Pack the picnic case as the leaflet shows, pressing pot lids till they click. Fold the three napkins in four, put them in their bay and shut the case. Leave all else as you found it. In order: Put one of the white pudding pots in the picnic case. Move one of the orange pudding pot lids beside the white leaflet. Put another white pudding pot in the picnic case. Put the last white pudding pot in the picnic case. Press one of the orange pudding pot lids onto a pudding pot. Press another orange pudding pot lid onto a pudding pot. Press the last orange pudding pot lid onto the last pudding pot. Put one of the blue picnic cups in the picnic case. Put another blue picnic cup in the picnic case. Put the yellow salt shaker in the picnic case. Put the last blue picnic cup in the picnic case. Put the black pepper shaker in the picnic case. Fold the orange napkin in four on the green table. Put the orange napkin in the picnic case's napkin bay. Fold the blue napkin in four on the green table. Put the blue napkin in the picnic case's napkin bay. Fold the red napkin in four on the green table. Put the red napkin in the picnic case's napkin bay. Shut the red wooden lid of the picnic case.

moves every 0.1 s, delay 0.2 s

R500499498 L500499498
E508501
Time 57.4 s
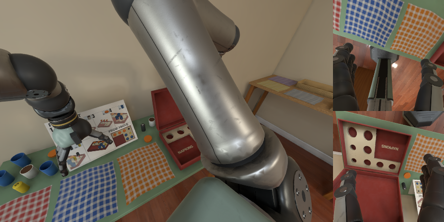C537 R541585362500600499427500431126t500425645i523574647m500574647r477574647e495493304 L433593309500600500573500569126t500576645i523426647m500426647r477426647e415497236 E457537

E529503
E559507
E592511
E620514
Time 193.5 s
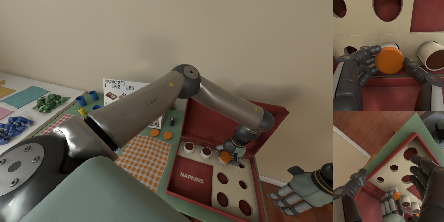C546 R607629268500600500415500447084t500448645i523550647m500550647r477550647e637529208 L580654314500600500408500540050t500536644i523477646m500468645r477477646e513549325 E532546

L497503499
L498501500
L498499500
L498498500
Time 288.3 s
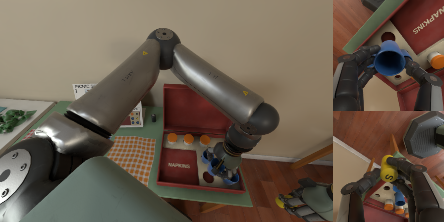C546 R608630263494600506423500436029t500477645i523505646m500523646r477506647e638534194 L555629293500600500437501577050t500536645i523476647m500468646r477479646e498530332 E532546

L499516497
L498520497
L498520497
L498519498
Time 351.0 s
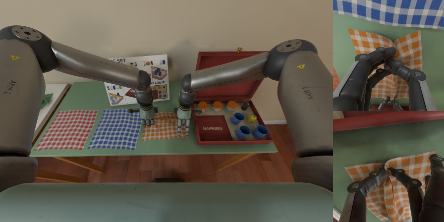C555 R525660340500600496501496400001t500487645i523581644m500505647r477581644e580543317 L477653336500600498499502600000t500504642i523505642m500488648r477504642e421537315 E500554

R500490499
R500490499i500498500
R500491498i500498501r500499500
R500492498e497494500
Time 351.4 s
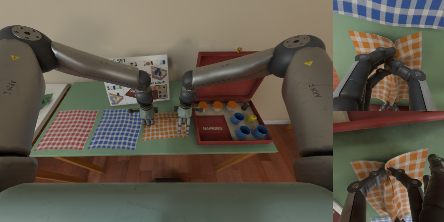C555 R525656340500600496501496400001t500487645i523580644m500505647r477578645e581541317 L477653337500600498499502600000t500504642i523505642m500488648r477504642e421537315 E500554

R500494499
hold
hold
hold
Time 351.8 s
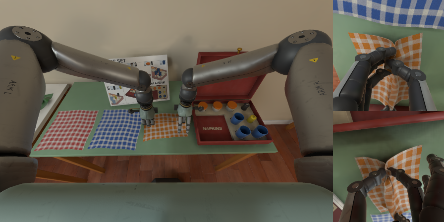C555 R525654339500600496501496400001t500487645i523578645m500505647r477578645e581539317 L477653337500600498499502600000t500504642i523505642m500488648r477504642e421537316 E500554

hold
R500494500 L499494501
R501489501 L499488503
R501485501 L499485504
R501484501 L499485504
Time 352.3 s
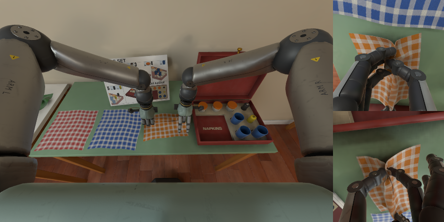C555 R525652340500600496501496400001t500487645i523578645m500505647r477578645e582538316 L476651337500600498499502600000t500504642i523505642m500488648r477504642e421536315 E500554

R501484502 L499484505
R501485502 L499484505e501490498
R501485502 L499485504e500488497
R501484502 L499485504
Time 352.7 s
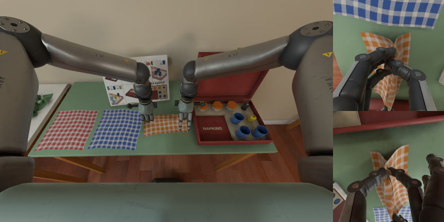C555 R526645341500600496501496400001t500487645i523578645m500505647r477578645e583534316 L476644340500600498499502600000t500504642i523505642m500488648r477504642e420531314 E500554

R501484502 L499484504
R501484502 L499484505
R502485502 L499484505
R501485502 L498485505
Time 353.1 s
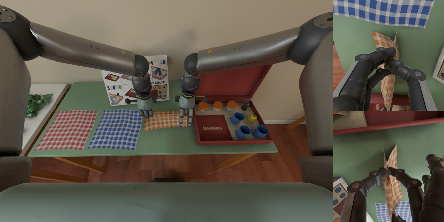C555 R526638342500600496501496400001t500487645i523578645m500505647r477578645e584529314 L476637342500600498499502600000t500504642i523505642m500488648r477504642e419526313 E500554

R501486502 L499487504
R501489501 L499489503
R501493500 L500493501
hold
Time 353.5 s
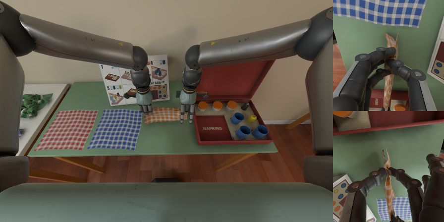C555 R527632344500600496501496400001t500487645i523578645m500505647r477578645e585526313 L475631345500600498499502600000t500504642i523505642m500488648r477504642e419524312 E500554

hold
L499499499
hold
hold
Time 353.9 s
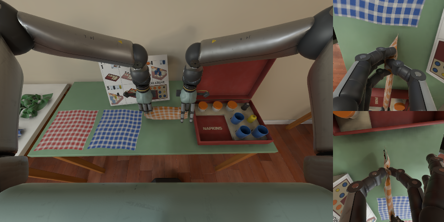C555 R527632344500600496501496400001t500487645i523578645m500505647r477578645e585526313 L475631345500600498499502600000t500504642i523505642m500488648r477504642e419523311 E500554

hold
hold
hold
hold
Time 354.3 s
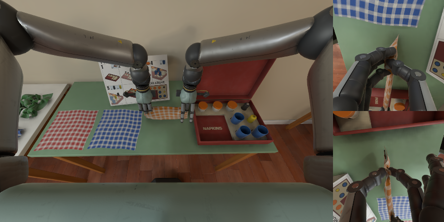C555 R527632344500600496501496400001t500487645i523578645m500505647r477578645e585526313 L475631345500600498499502600000t500504642i523505642m500488648r477504642e419523311 E500554

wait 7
R500504496e498500501 L500504496
R500508493 L500508493
R500509491 L500509491
R500510491 L500509491
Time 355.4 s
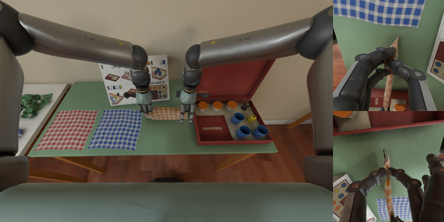C555 R527635342500600496501496400001t500487645i523578645m500505647r477578645e584526313 L475634343500600498499502600000t500504642i523505642m500488648r477504642e419524312 E500554

R501509491 L500509491
R501508490 L500509490
R500508489 L500508489
R500508489 L500507489
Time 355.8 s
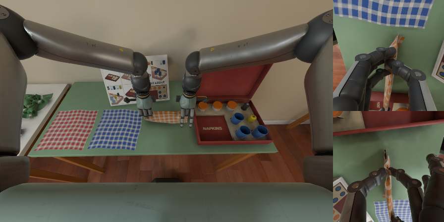C555 R527638339500600496501496400001t500487645i523578645m500505647r477578645e585529314 L475638340500600498499502600000t500504642i523505642m500488648r477504642e418527312 E500554

R500507489 L500507489
R500507489 L499507489
R500508489 L499507489
R500508489 L500507489
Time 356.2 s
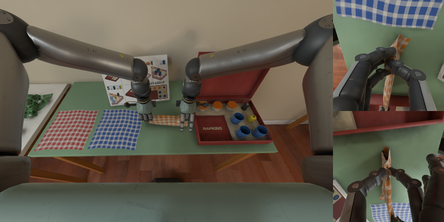C555 R527642335500600496501496400001t500487645i523578645m500505647r477578645e586531314 L475641335500600498499502600000t500504642i523505642m500488648r477504642e417529313 E500554

R500507489 L500508489
R500507489 L500508490
R500508490 L500508489
R500508490 L500508489
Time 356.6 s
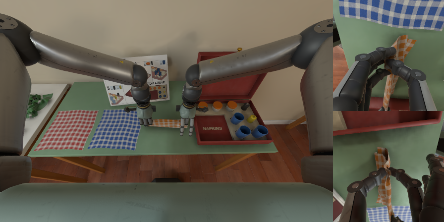C555 R527646330500600496501496400001t500487645i523578645m500505647r477578645e587534314 L475645331500600498499502600000t500504642i523505642m500488648r477504642e417531313 E500554

R500508490 L500508490e500502501
R500508490 L500508490
R501508489 L500507490
R501509489 L500508489
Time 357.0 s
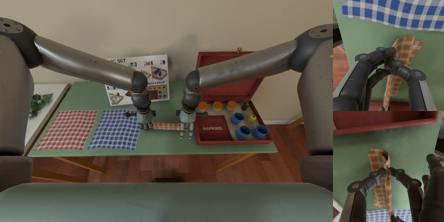C555 R527649326500600496501496400001t500487645i523578645m500505647r477578645e587536315 L475649327500600498499502600000t500504642i523505642m500488648r477504642e417533314 E500554

R500509490 L500509490
R500508491 L500508490
R500508490e499504501 L500508490
R500509489e499504501 L500508490
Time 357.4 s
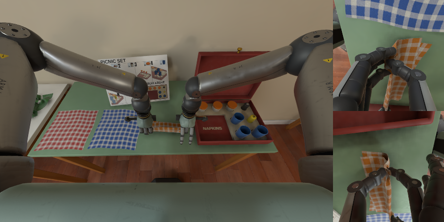C555 R527654322500600496501496400001t500487645i523578645m500505647r477578645e587539315 L475653323500600498499502600000t500504642i523505642m500488648r477504642e417536314 E500554

R500509490 L499509489
R500508490 L500508490
R500508490 L500508490
R500508490 L500508490e496513501
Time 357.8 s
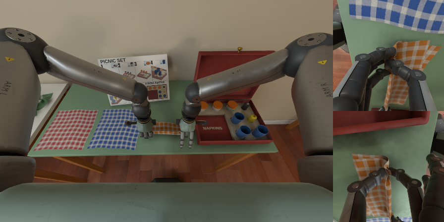C555 R527657318500600496501496400001t500487645i523578645m500505647r477578645e586541316 L475656319500600498499502600000t500504642i523505642m500488648r477504642e417538315 E500554

R500508490 L500508490e496515501
R500507492 L500506492e495513500
R500504494 L500504495e498508500
hold
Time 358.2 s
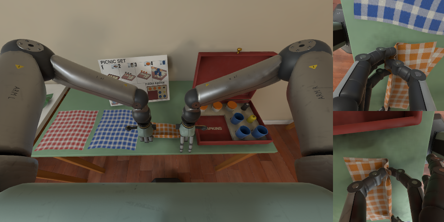C555 R527662314500600496501496400001t500487645i523578645m500505647r477578645e586544316 L475661315500600498499502600000t500504642i523505642m500488648r477504642e416545315 E500554

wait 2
L500499499
Rm500486494 Lt500487493
R500499498t500504498i500506497m500494496r500507497 L500499497t500494497i500493502m500511496r500494502
R500499496t500495500i500514492m500507499r500514492 L500499496t500509501i500481504m500498498r500483504
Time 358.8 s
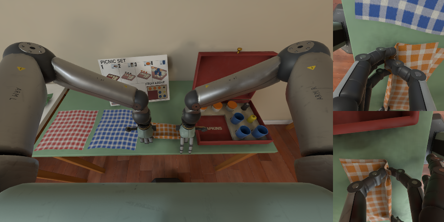C555 R527662314500600496501496400001t500487645i523578645m500505647r477578645e586544316 L475661315500600498499502600000t500504642i523505642m500488648r477504642e416545315 E500554

R500499495t500489500i500522485m500517499r500521487 L500499495t500519503i500480504m500490499r500479504
R500500495t500488500m500519500 L500499495t500522503i500479503m500488499r500479503
R500500495i500513490m500514500r500511492 L500500495t500517502i500486501
R500499495t500496500m500506500r500507495 L500500495t500509501m500495500
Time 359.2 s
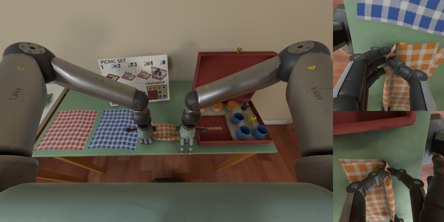C555 R527662313500600496501496400014t500482645i523593636m500514646r477593636e586545316 L475661313500600498499502600011t500513644i523488646m500484647r477488646e416545315 E500554

R500499495 L500499495t500503500i500496500
R500499495 L500499495
R500499495 L500499495r500499500
R500499495 L500500495
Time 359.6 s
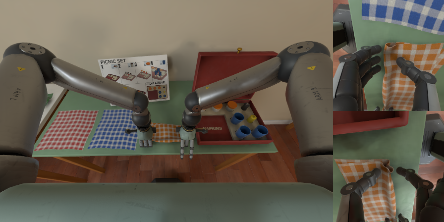C555 R527662311500600496501496400029t500476645i523602629m500523646r477602630e586545316 L475661312500600498499502600030t500525645i523478646m500477647r477478647e416545315 E500554

R500499495 L500500495
R500500495 L500499495
R500500495 L500499495
R500499495 L500499495
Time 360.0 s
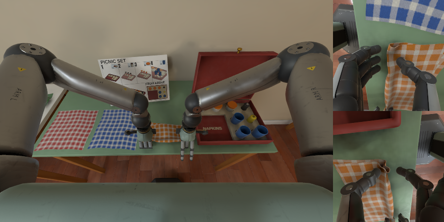C555 R527662309500600496501496400030t500476645i523602629m500523646r477602629e586545316 L475661310500600498499502600030t500525645i523478646m500477647r477477647e416546315 E500554

R500499495 L500500495
R499499496 L500500495
hold
R500499498
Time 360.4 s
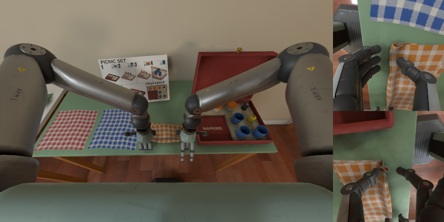C555 R527662307500600496501496400030t500475645i523602629m500523646r477602629e586545316 L475661308500600498499502600030t500525645i523478646m500477647r477477647e416546315 E500554

hold
hold
R500499497 L501493500
R500499494 L500487501
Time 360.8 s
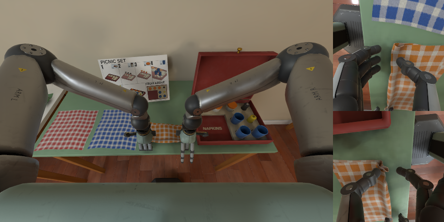C555 R527662307500600496501496400030t500475645i523602629m500523646r477602629e586545316 L475661308500600498499502600030t500525645i523478646m500477647r477477647e416546315 E500554

R500499492 L499485504499500500500
R500499493 L498487508498500500500
R500498493 L495491515495500500500
R500498493 L493495522492500500500
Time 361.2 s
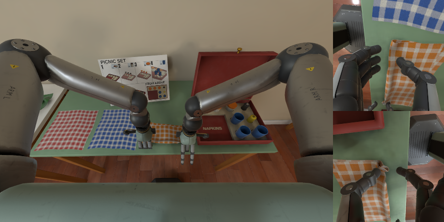C555 R527661304500600496501496400030t500475645i523602629m500523646r477602629e586546316 L475656310500600496499504600030t500525645i523478646m500477647r477477647e414542314 E500554

R500497494 L492498524490500500500
R500495494 L492500524490500500500e504498502
R500492495 L493502521493500500500
R500489496 L496503516495500500500
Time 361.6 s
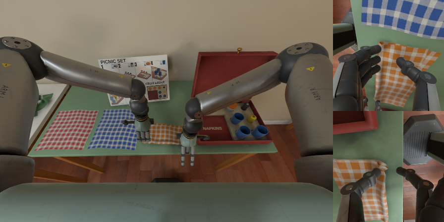C555 R528661302500600496501496400030t500475645i523602629m500523646r477602629e586545316 L472655320500598482499518598030t500525645i523478646m500477647r477477647e414542314 E500554

R500488497 L498507509
R500487499 L499509507
R500486501 L499508504500500500500
R501486504 L500506502
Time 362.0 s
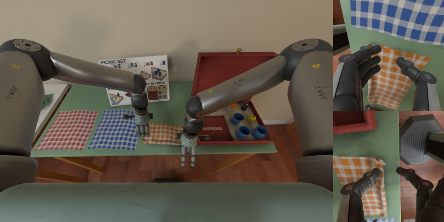C555 R527656301500600496501496400030t500475645i523602629m500523646r477602629e587542316 L470658326500597478499522597030t500525645i523478646m500477647r477477647e416544315 E500554

R501487506 L500505500
R501486508 L500504499
R501486508 L500502499
R501487507e504488496
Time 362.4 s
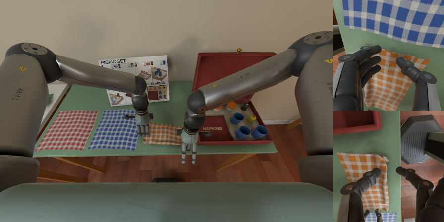C555 R528650304500600496501496400030t500475645i523602629m500523646r477602629e589538315 L470661326500597477499523597030t500525645i523478646m500477647r477477647e417546315 E500554

R501488506e504489496
R501489505e504492497
Re502496499
R500498500500500500500
